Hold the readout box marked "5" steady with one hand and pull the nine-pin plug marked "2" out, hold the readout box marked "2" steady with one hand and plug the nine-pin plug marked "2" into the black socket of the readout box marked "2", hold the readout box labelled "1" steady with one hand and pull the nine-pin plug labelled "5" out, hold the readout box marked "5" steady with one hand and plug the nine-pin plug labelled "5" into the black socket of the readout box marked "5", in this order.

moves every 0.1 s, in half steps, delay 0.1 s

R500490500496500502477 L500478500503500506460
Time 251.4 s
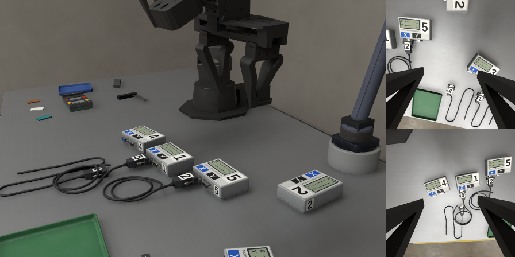C522 R481524456501600502547501412066 L514541373502600499546498411066

R502514484498500500500 L503484510501514512460
R506550457502498496500 L505492526498538520460
R509586433505496491500 L506500542495560529460
R514608416507494489500 L509500555493572535460
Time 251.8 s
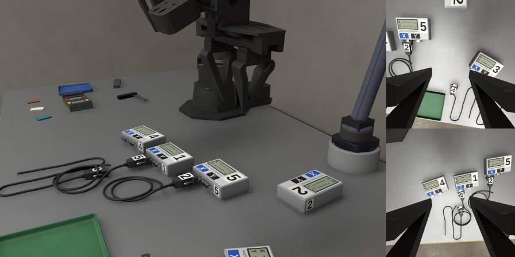C522 R481530451502600503547502412043 L514545375497600497532498405036

R515610408505494489500 L508506562494576539464
R517604402503494490500 L504512562494576539500
R520598398503494488500 L496528567492576537500
R526594393505494485500 L490552579489576533500
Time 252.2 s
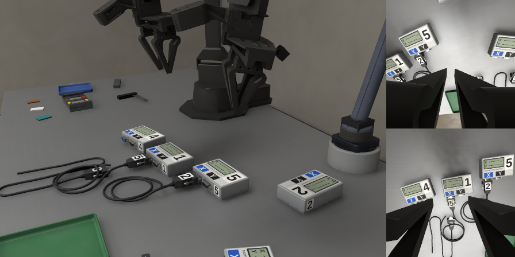C522 R483548438509599508550503414043 L514552385479598497491495401000

R530592393506492483500 L481564594491568531500
R534596394508492481500 L475568611493558529500
R536596396510492481500 L470576620494548525500
R534594398510492481500 L470574622496540520500
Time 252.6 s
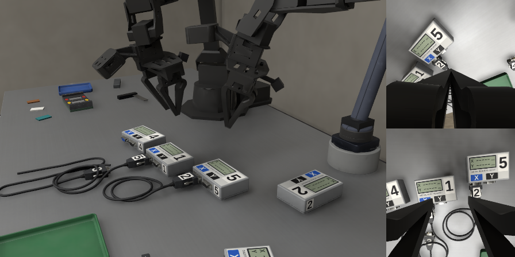C522 R488565422518597515554503416043 L511565400466594500460486410000

R533584410508492483500 L469560612500534520500
R529570431505494485500 L473548593502526516500
R526556457 L480540564501518512500
R522544482499496494500 L487534535
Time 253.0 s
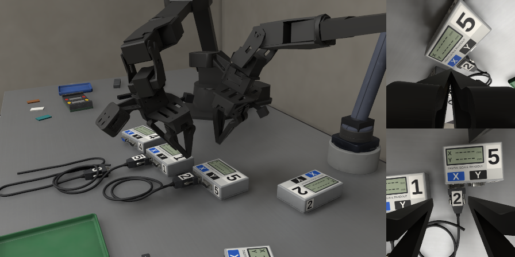C522 R492579412525594522556504417043 L508576413460592504448481417000

R515528492 L494522517503504506500
R512512497 L495506511
hold
R506494497
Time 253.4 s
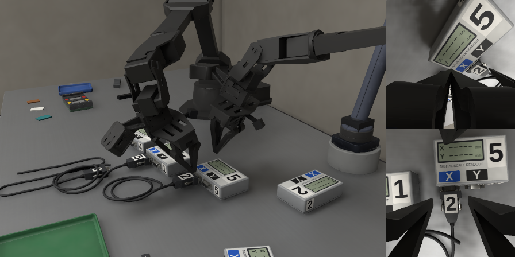C522 R494584411527594523557504418043 L507582416459591505446480418000

hold
R508498497 L496496502502498502500
R510506497496498498500 L492514501
R512514499 L492526499500496502500
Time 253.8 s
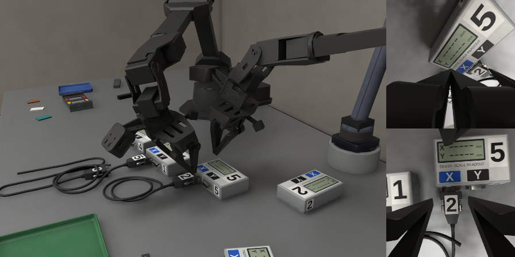C522 R494585411527594522557503418043 L507584416459591505446480418000

R512520501 L494528497500498500500
R512522501 L501534492498498496500
R512520501498498500496 L509544487495498492500
R510516501 L516562482493498489500
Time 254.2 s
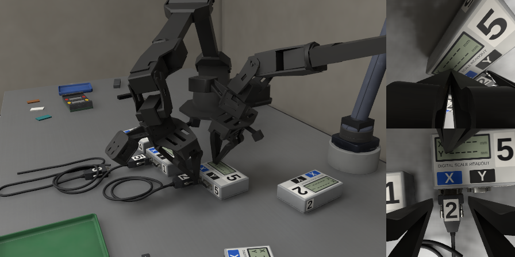C522 R495590412527594522557503418039 L507588416460592504447480418000

R510508499 L524580478488498483500
R506502497 L528588475488496481500
hold
L528590475
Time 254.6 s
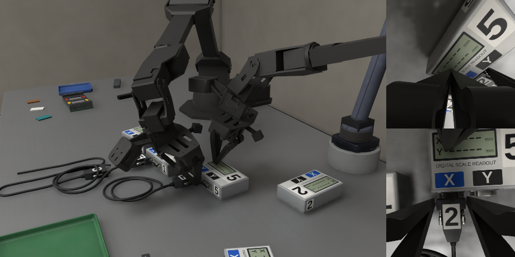C522 R496592412527594523557503418039 L507588416460592504447480418000

R504492496498500498483
hold
hold
hold
